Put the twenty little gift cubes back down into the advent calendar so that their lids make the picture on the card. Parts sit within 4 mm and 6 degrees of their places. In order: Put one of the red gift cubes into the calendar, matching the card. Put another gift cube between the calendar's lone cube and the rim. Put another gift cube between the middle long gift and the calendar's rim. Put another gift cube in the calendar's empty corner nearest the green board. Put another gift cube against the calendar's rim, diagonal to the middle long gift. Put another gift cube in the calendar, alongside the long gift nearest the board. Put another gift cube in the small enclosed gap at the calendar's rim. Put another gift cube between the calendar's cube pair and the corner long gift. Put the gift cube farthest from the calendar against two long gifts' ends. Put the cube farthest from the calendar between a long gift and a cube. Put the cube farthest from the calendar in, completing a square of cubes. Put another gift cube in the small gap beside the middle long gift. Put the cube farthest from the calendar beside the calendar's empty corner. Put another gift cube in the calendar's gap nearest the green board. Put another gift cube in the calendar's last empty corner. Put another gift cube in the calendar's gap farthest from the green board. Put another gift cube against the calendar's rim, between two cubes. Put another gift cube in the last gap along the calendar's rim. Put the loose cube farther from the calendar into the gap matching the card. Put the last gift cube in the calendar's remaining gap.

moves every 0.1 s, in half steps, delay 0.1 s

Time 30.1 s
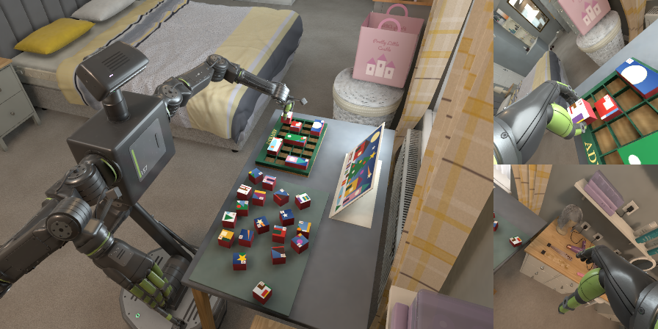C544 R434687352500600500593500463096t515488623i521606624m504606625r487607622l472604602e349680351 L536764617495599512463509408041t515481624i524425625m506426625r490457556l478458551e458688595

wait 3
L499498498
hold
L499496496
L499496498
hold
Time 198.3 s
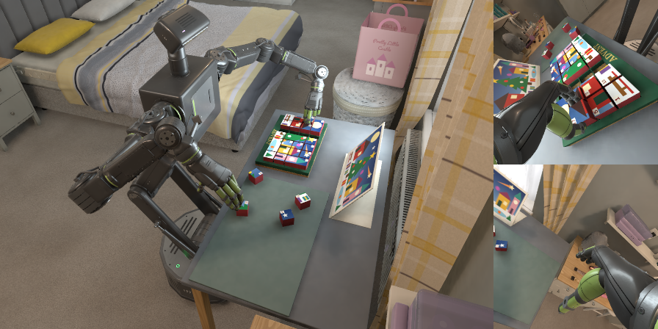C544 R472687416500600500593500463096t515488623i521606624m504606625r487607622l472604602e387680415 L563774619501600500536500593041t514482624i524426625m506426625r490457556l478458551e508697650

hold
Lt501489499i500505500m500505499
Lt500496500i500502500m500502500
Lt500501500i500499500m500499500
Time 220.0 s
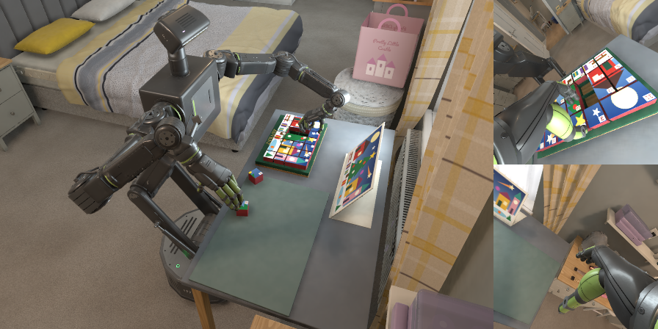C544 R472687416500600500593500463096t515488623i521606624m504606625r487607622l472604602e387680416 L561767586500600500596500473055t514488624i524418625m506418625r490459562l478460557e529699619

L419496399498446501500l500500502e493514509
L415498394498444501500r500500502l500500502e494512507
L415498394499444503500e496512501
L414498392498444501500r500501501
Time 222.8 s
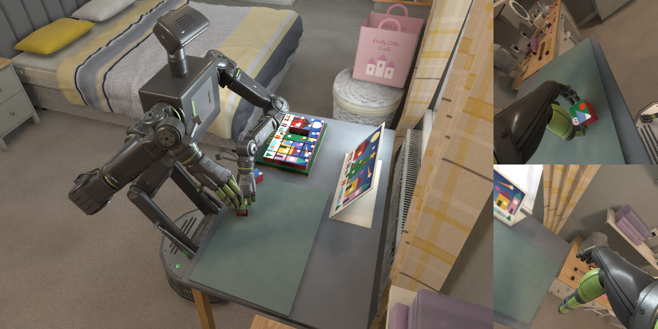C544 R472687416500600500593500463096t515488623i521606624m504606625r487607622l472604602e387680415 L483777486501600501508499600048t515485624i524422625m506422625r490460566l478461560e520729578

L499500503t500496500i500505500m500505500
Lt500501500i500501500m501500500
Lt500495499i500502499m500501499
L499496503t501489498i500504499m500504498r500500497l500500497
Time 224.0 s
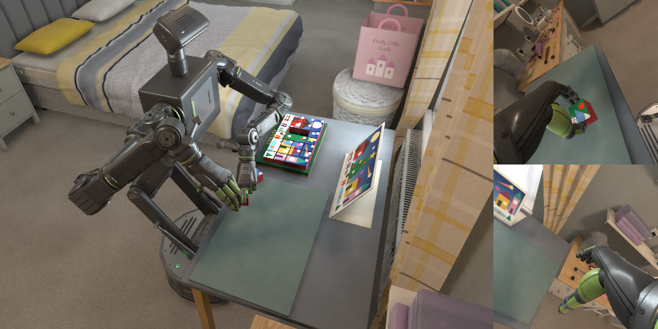C544 R472687416500600500593500463096t515488623i521606624m504606625r487607622l472604602e387680415 L485763489501600500509500600041t515482624i524426625m507426625r491460559l479460554e524723580

L565492599497508499500e518460622
L569496610496510500500e505456638
L569498615497510499500r500499499l500499499
L569498615497508499500
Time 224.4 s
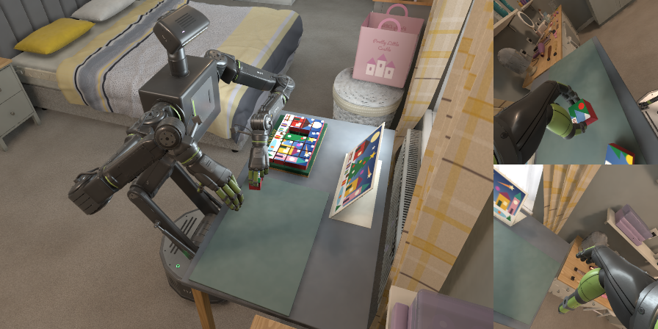C544 R472687416500600500593500463096t515488623i521606624m504606625r487607622l472604602e387680415 L498761509502600498515502599041t515482624i524426625m507426625r490459557l478459552e528715605

L565498616497508499500
L564498617497508499500m499507498r500498499l500500499
L562498618497510499500
L561500620497510499500
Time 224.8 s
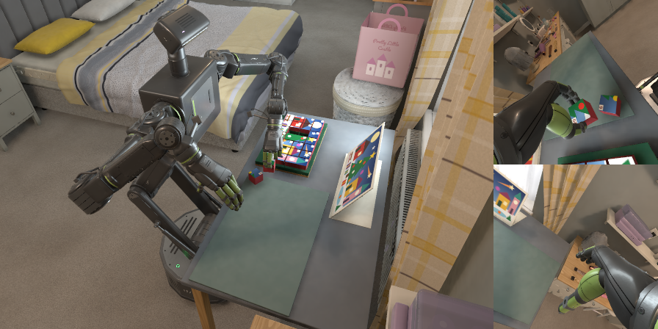C544 R472687416500600500593500463096t515488623i521606624m504606625r487607622l472604602e387680415 L513761533503600495521504598041t515482624i524426625m506426625r490458556l478458551e521704633

L557500622497510499500
L553500623499510498500
L551500622499510496500
L549500623497510497500
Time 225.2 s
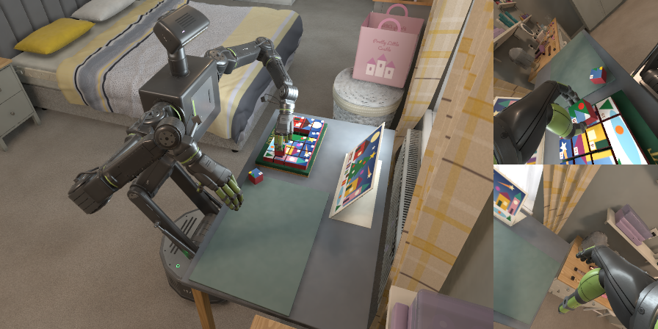C544 R472687416500600500593500463096t515488623i521606624m504606625r487607622l472604602e387680415 L526761559504600493528506596041t515482624i524426625m506426625r490457556l478458551e507695652

L547500623497508499500
L545502624497508499500
L540506611499508498500
L533508594499508498500
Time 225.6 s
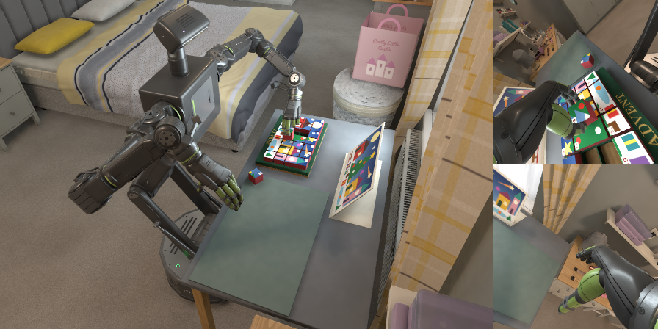C544 R472687416500600500593500463096t515488623i521606624m504606625r487607622l472604602e387680415 L536762586504599490533508594041t515482624i524426625m506426625r490457556l478458551e496688660

L524508570499506498500
L517506547499504498500
L507504523
hold
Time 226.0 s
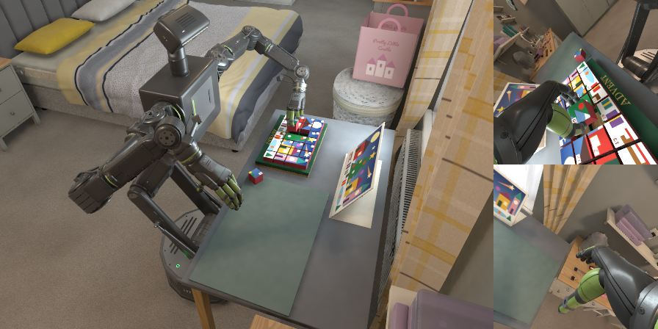C544 R472687416500600500593500463096t515488623i521606624m504606625r487607622l472604602e387680415 L542763602505599489537508592041t515482624i524426625m506426625r490457556l478458551e494687661

hold
hold
hold
hold
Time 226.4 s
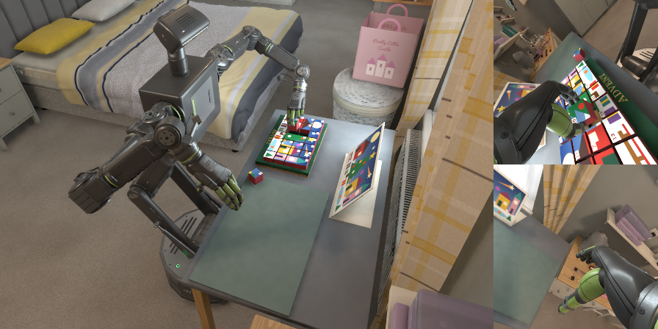C544 R472687416500600500593500463096t515488623i521606624m504606625r487607622l472604602e387680415 L542764602505599489538508592041t515482624i524426625m506426625r490457556l478458551e493687661

L499500498
hold
L499498498
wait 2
L500512496502500499500
L502526493
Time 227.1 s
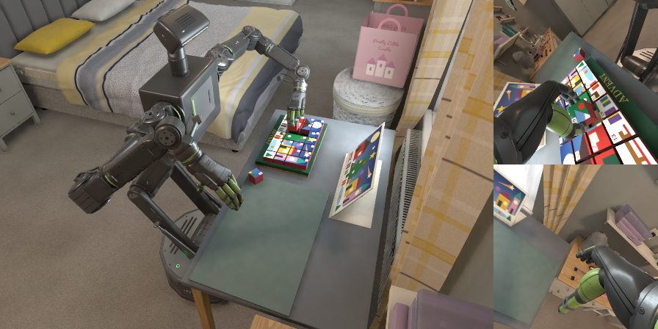C544 R472687416500600500593500463096t515488623i521606624m504606625r487607622l472604602e387680415 L542764602505599489538508592041t515482624i524426625m506426625r490457556l478458551e494687661

L502532495502502499500
L502528499
L499520503500500500500
L496512506
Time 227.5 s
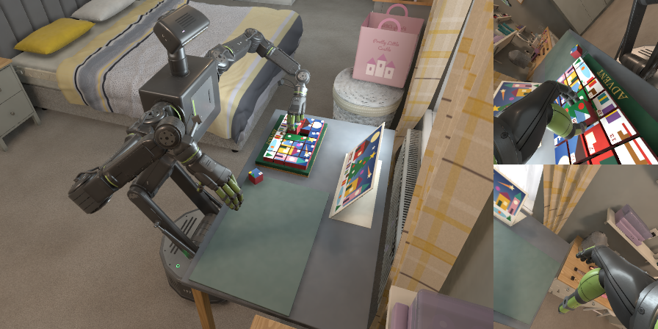C544 R472687416500600500593500463096t515488623i521606624m504606625r487607622l472604602e387680415 L543770601505599491538507592041t515482624i524426625m506426625r490457556l478458551e496690660

L496510506
L496508506502500499500
L499506498508500503500
L502504493513500506500e518500491
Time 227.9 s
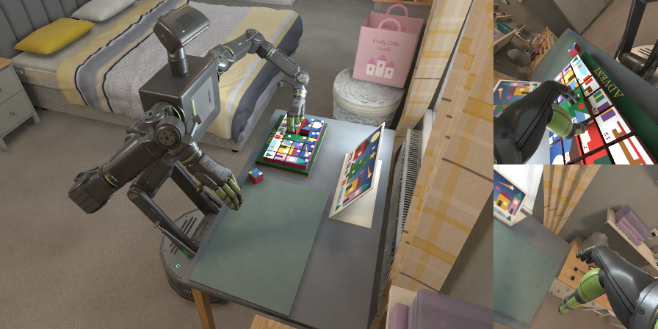C544 R472687416500600500593500463096t515488623i521606624m504606625r487607622l472604602e387680415 L542773602506599491538506592041t515482624i524426625m506426625r490457556l478458551e496690660

L504504490516500507500
L504502490513500506500
L500502496508500503500
hold
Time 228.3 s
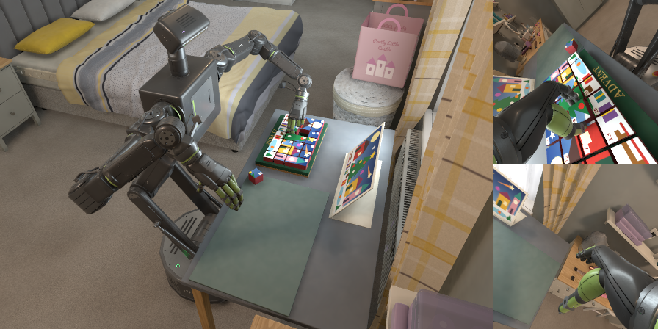C544 R472687416500600500593500463096t515488623i521606624m504606625r487607622l472604602e387680415 L543774601501600501538499593041t515482624i524426625m506426625r490457556l478458551e500691657

hold
Lt500489498i500505499m500504499
Lt500496500i500502500m500502500
Lt500501500i500499500m500499500
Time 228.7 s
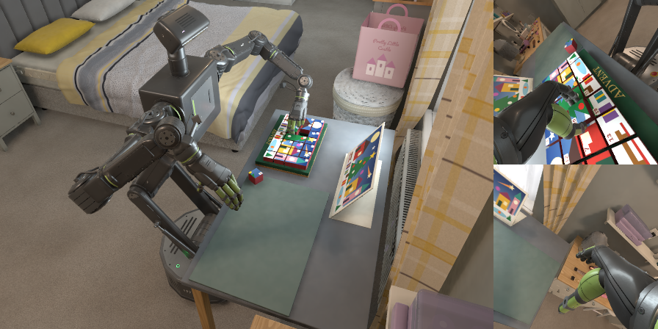C544 R472687416500600500593500463096t515488623i521606624m504606625r487607622l472604602e387680415 L543774601501600502538498592041t515482624i524426625m506426625r490457556l478458551e500691657

Lt500503500i500497500m500497500
Lt500503500i500496500m500496500
hold
hold
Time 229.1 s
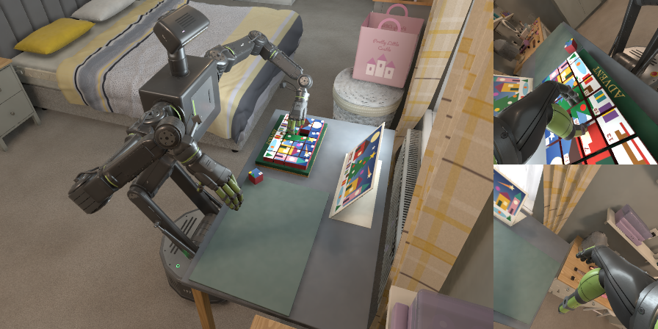C544 R472687416500600500593500463096t515488623i521606624m504606625r487607622l472604602e387680415 L543774601501600502538498592047t515486625i524424625m506423625r490457556l478458551e500691657

Li500498500
L500498500t500503500i500494500m500495500r500501501l500501501
L500488500i500493500r500501502
L499476496m500495500r500502506l501502505
L490468487500502500500i500499500m500499500r500501504l501501504
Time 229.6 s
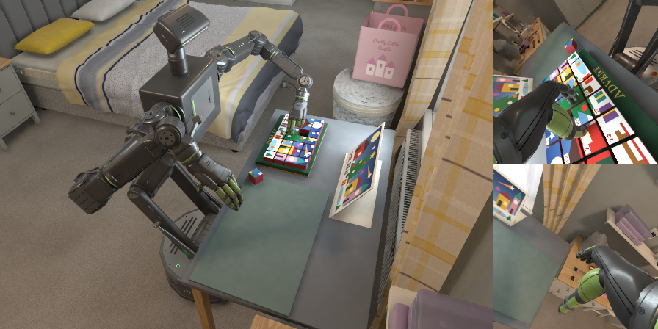C544 R472687416500600500593500463096t515488623i521606624m504606625r487607622l472604602e387680415 L543773601501600502538498592055t515488625i524418625m506419625r490458557l478459552e500691657

L480466471500506500500i500501500
L464474448500512500500r500502503l500500502
L448484424500518500500t500499500i500501500r500502503
L439492406498520501500r500501503l500500502
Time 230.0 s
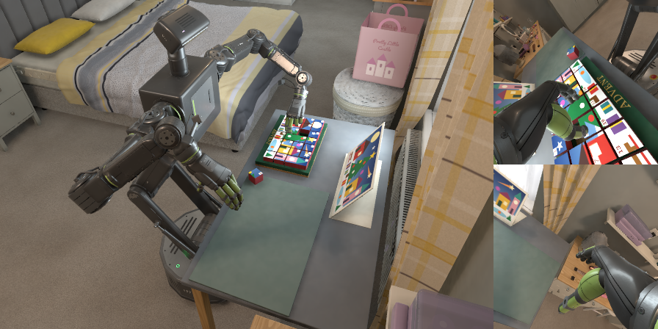C544 R472687416500600500593500463096t515488623i521606624m504606625r487607622l472604602e387680415 L539767594501600502542498591057t515489625i524417625m506418625r490460562l478460556e499690658

L434496399499522503500
L431498396501522502500r500499502l501500502
L428498393500522500500
L430498394498522501500
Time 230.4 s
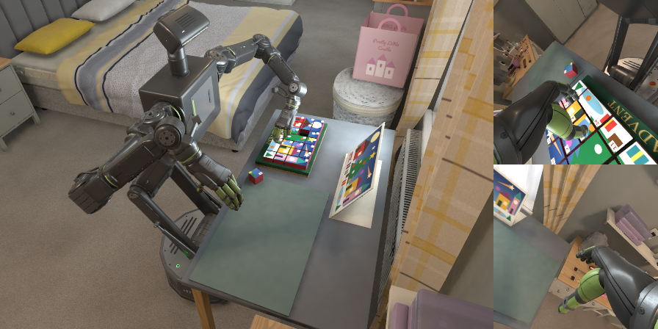C544 R472687416500600500593500463096t515488623i521606624m504606625r487607622l472604602e387680415 L525766573500600502556498583056t515488625i524418625m506418625r490460565l478460558e507694652

L430498394498524501500l500500501e560534429
L431500396498524501500e560534418
L432504398498522501500e556534409
L438510408498520501500
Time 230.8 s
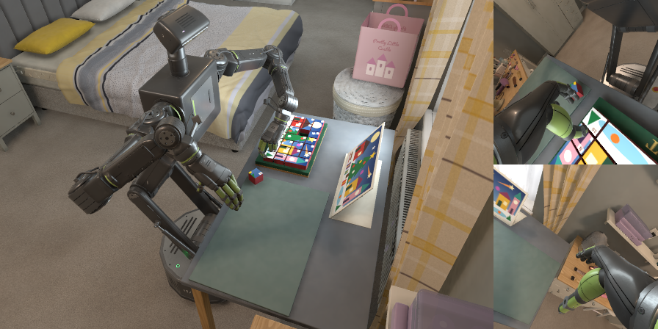C544 R472687416500600500593500463096t515488623i521606624m504606625r487607622l472604602e387680415 L510766550501600501570499572056t515488625i524418625m506418625r490460566l479461559e519702637

L447512420497516499500
L460512443497512499500
L473510464498508501500
L486506486500504500500
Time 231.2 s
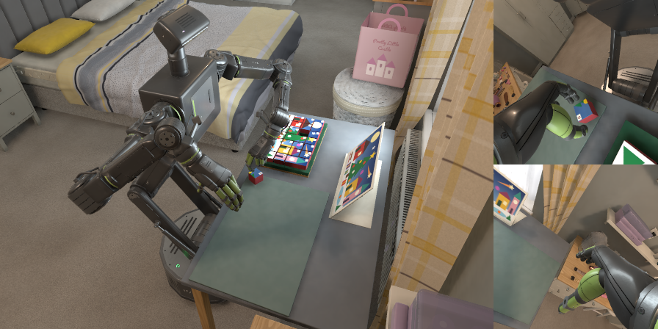C544 R472687416500600500593500463096t515488623i521606624m504606625r487607622l472604602e387680415 L498769533501600500578499563055t515488625i524418625m506418625r490460566l479461560e526709619

L495502498
hold
hold
hold
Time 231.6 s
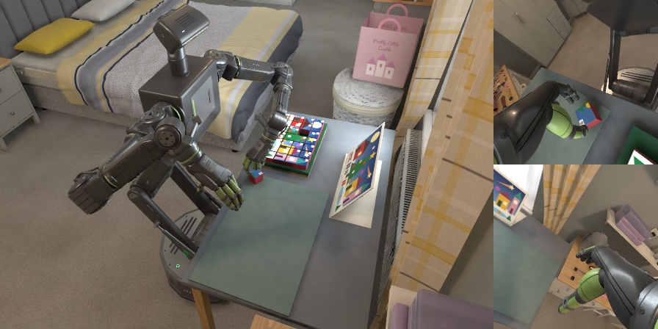C544 R472687416500600500593500463096t515488623i521606624m504606625r487607622l472604602e387680415 L497770530501600501579499561055t515488625i524418625m506418625r490460566l479461560e527710616

hold
L500498504
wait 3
L499512503
L499524503
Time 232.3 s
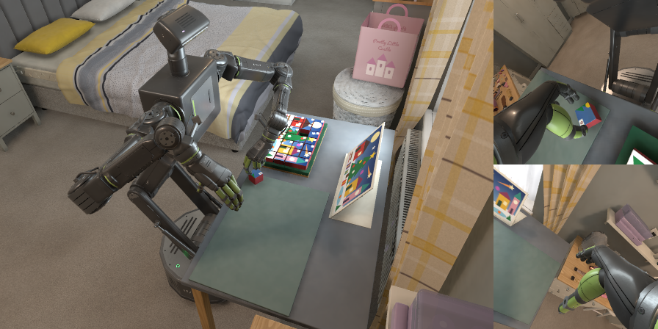C544 R472687416500600500593500463096t515488623i521606624m504606625r487607622l472604602e387680415 L497770531501600501579499561055t515488625i524418625m506418625r490460566l479461560e527710616

L499530503
L499528503t500495500i500505500m500505500
L499522503
L499514503i500505500m500505500
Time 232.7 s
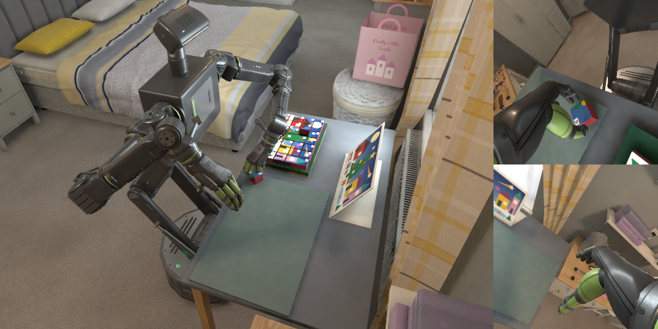C544 R472687416500600500593500463096t515488623i521606624m504606625r487607622l472604602e387680415 L497776531501600501579499561053t515487625i524419625m506419625r490460566l479461560e526713616

Lt500496499i500505500m500505500
Lt500496500m500505500
Lt500501500i500501500m500505500
Lt500497500i500501500m500501500
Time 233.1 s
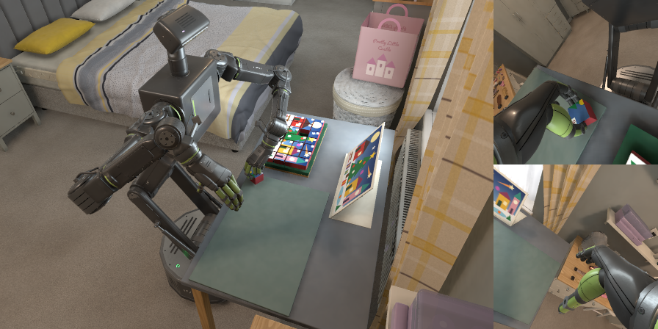C544 R472687416500600500593500463096t515488623i521606624m504606625r487607622l472604602e387680415 L497778531501600501579499561043t515483625i524425625m506425625r490460566l479461560e526714615

L501496502t501490499i500503500m500502499r500500498l500500498
L501484502t501484497i499506499m500504498r500500497
L499466503m500506498l501500497
L499450503t501486497i499509498m500508498r500500497e510474504
L500440504r500500497l501499498e512468508
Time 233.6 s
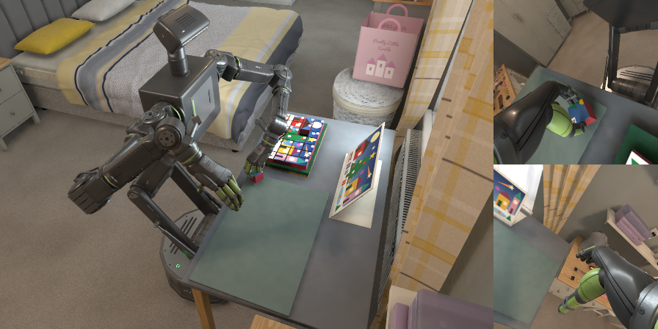C544 R472687416500600500593500463096t515488623i521606624m504606625r487607622l472604602e387680415 L497775531501600501579499561041t515481624i523425625m506425625r490460563l479461557e526713616

L508444514498498501500r500500497l500500498e505470517
L523456530498494501500i500508499r500500497l500500498
L543472554497488499500
L560482575497484499500t501485497r500499497l500499498
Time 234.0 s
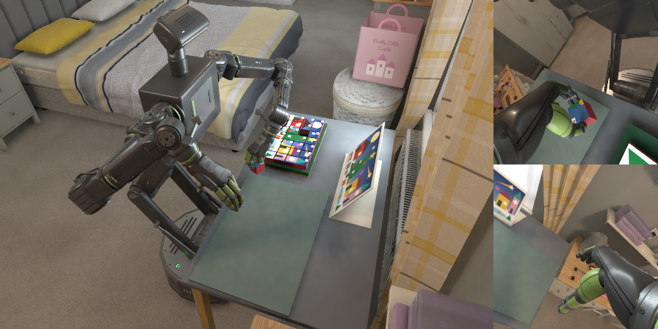C544 R472687416500600500593500463096t515488623i521606624m504606625r487607622l472604602e387680415 L499764534501600500578500563041t515481624i524426625m506426625r490460560l479460555e527706620

L573492592496480500500
L582496599495478498500
L583500601495478498500r499499499l500499498
L585500602496476500500
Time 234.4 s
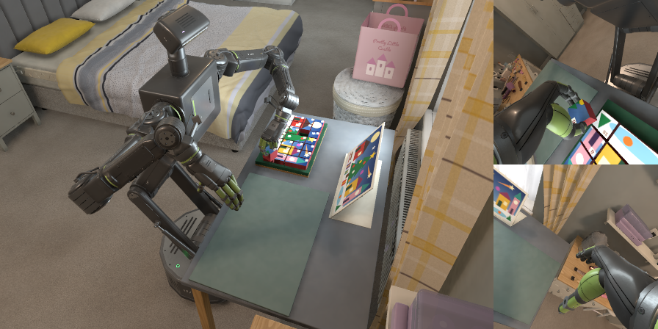C544 R472687416500600500593500463096t515488623i521606624m504606625r487607622l472604602e387680415 L515761552502600497568501573041t515481624i524426625m506426625r491459557l479459553e517700640

L584500602496476500500e450466554
L584498602496478500500r500498499
L586500604496478500500
L585502600496478500500
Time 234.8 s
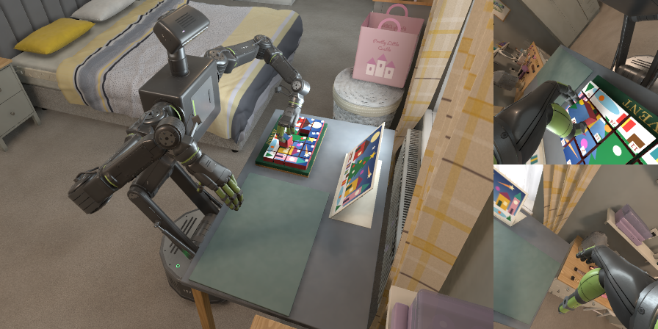C544 R472687416500600500593500463096t515488623i521606624m504606625r487607622l472604602e387680415 L533761573503600493554504584041t515481624i524426625m506426625r490458556l478458551e506693653

L575506591496480500500
L565508577496482500500
L547508559497486499500
L530506538499492498500
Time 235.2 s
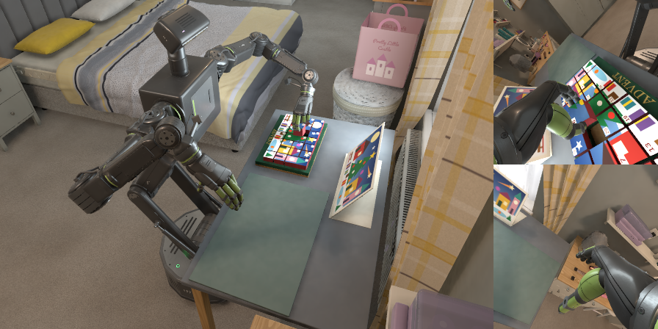C544 R472687416500600500593500463096t515488623i521606624m504606625r487607622l472604602e387680415 L550763592504599490541508591041t515481624i524426625m506426625r490457556l478458551e502692655

L514504518
L504500505
hold
hold
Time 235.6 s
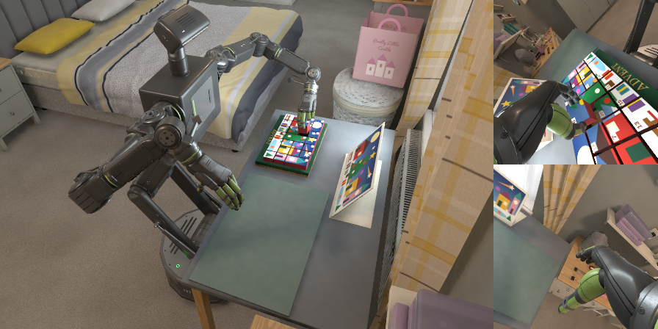C544 R472687416500600500593500463096t515488623i521606624m504606625r487607622l472604602e387680415 L554764598505599489538508592041t515481624i524426625m506426625r490457556l478458551e502693655

hold
hold
L497498499
hold
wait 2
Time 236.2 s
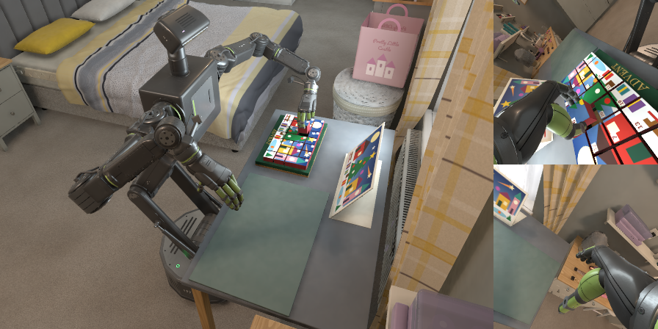C544 R472687416500600500593500463096t515488623i521606624m504606625r487607622l472604602e387680415 L554764597505599489538508592041t515481624i524426625m506426625r490457556l478458551e502693655

L499512498501498502500
L500526496500498504500
L500532496
L499528498
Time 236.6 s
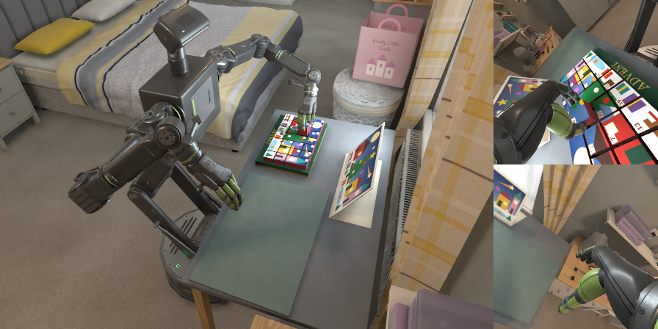C544 R472687416500600500593500463096t515488623i521606624m504606625r487607622l472604602e387680415 L554767597503599489537509592041t515481624i524426625m506426625r490457556l478458551e503694654

L497520503
L496512506
L496510506
L496510506503500501500
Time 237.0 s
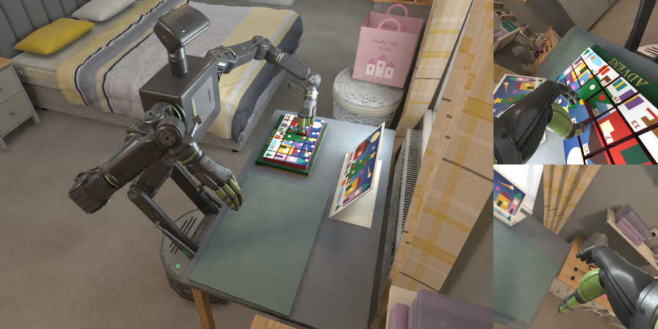C544 R472687416500600500593500463096t515488623i521606624m504606625r487607622l472604602e387680415 L554772597503599489537509592041t515481624i524426625m506426625r490457556l478458551e504696653

L500506500508500503500e509496494
L502504493513500506500
L503502490516500507500
L503502490513500506500
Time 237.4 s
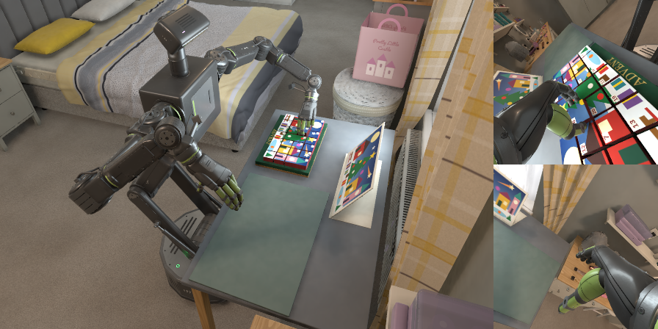C544 R472687416500600500593500463096t515488623i521606624m504606625r487607622l472604602e387680415 L554773597500600496537504593041t515481624i524426625m506426625r490457556l478458551e506696652

L502500495508500503500
hold
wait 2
Lt501492499i499504499m500504499
Lt501500500i500501500m500501500
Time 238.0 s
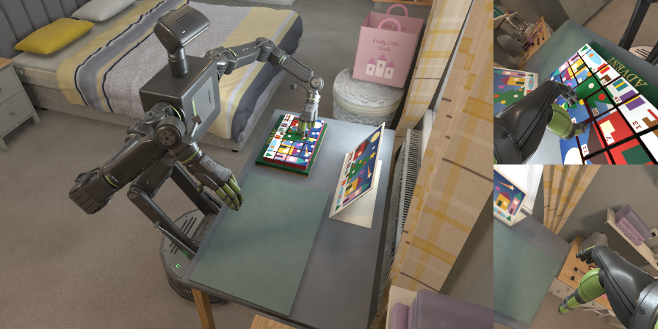C544 R472687416500600500593500463096t515488623i521606624m504606625r487607622l472604602e387680415 L554774596498600501537500593041t515481624i524426625m506426625r490457556l478458551e508696650

Lt500502500i500498500m500498500
Lt500503500i500497500m500496500
Li500497500m500497500
hold
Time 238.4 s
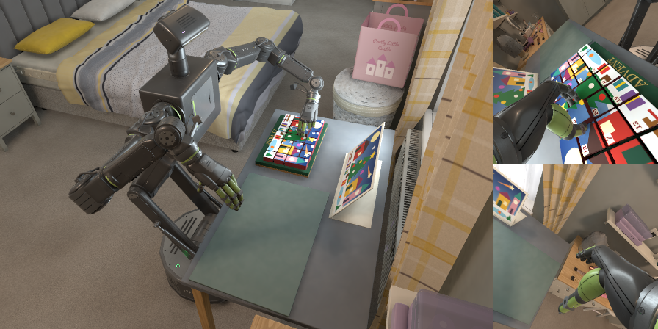C544 R472687416500600500593500463096t515488623i521606624m504606625r487607622l472604602e387680415 L554774596498600501537500593045t515484624i524424625m506424625r490457556l478458551e508696650

L498492501t500504500i500496500m500496500r500502504l500501504
L498482501i500496500r500501503l500501503
L496458495t500509500i500491500m500491500r500502506l501502506
L489430489r500501504l500501503
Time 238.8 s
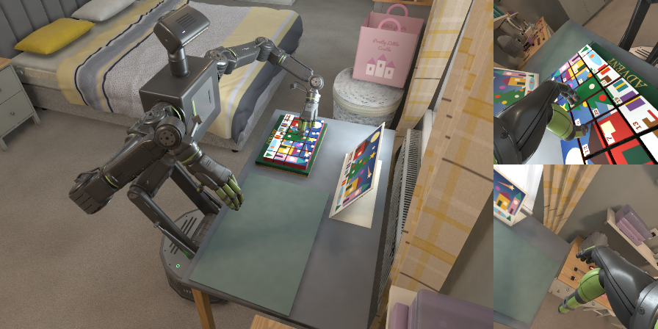C544 R472687416500600500593500463096t515488623i521606624m504606625r487607622l472604602e387680415 L554772596498600501537500593053t515488624i524420625m506419625r490458559l478459554e508696651

L475410475t500509500i500491500m500491500r500500504l500500503
L459404456t500507500i500493500m500493500r500500502l500500502
L447410442t500509500i500491500m500491500r500500502
L441420433t500507500i499493500m500493500r500500502
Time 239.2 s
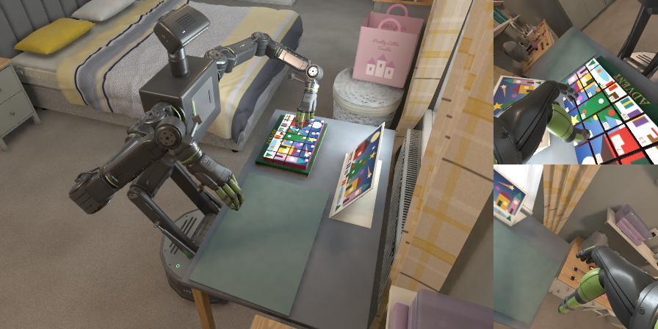C544 R472687416500600500593500463096t515488623i521606624m504606625r487607622l472604602e387680415 L550755591498600501537500593074t515498624i524409625m506409625r490459564l478460558e504691654

L448438439t500509500i499492500m500491500r500500502l501500501
L462458457t500507499i499496500m500493500r500501501
L478476477i500496500m500495500
hold
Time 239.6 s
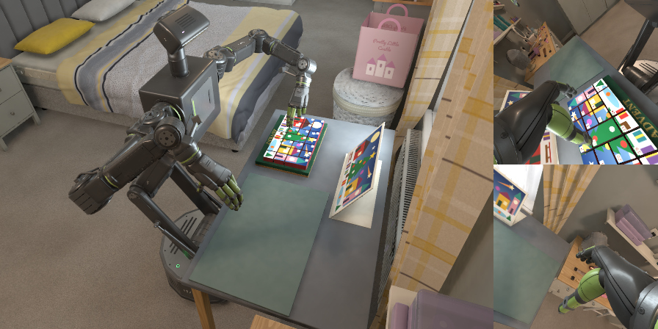C544 R472687416500600500593500463096t515488623i521606624m504606625r487607622l472604602e387680415 L539742578499600501537499593095t515508624i523399625m506398625r490459566l479461559e503688655

hold
hold
hold
hold
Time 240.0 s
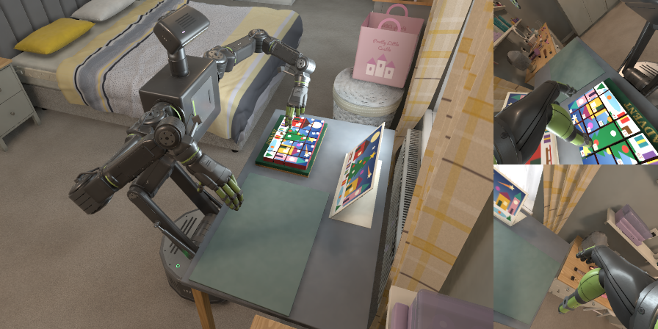C544 R472687416500600500593500463096t515488623i521606624m504606625r487607622l472604602e387680415 L538741577498600501536500593096t515510623i523397625m506396625r490460566l479461559e503688655

hold
hold
hold
hold
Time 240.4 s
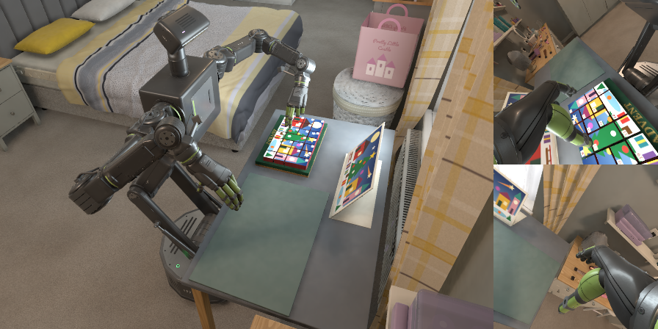C544 R472687416500600500593500463096t515488623i521606624m504606625r487607622l472604602e387680415 L538741577498600501537500593096t515510623i523397625m506396625r490460566l479461559e503688655

hold
hold
hold
hold
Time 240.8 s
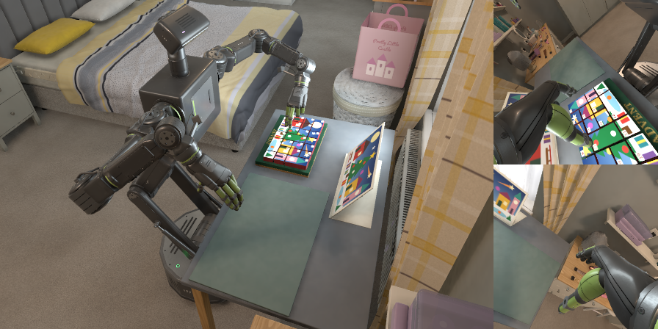C544 R472687416500600500593500463096t515488623i521606624m504606625r487607622l472604602e387680415 L538741577498600501537500593096t515510623i523397625m506396625r490460566l479461559e503688655

done
